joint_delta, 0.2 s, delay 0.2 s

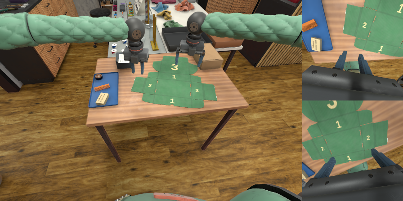R joints 94 51 -100 105 90 -82 68, 771 -259 201, 0 0 -100, -23 -97 0, 110. L joints 94 30 -99 106 90 -82 62, 727 14 202, 0 0 -100, -23 -97 0, 36. Torso joints 714. Head -5 50. Camera 141 -8 668, 63 -5 -77, -8 -100 0

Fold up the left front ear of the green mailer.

R441487469479445568504466 L441489462479436552502464 T496
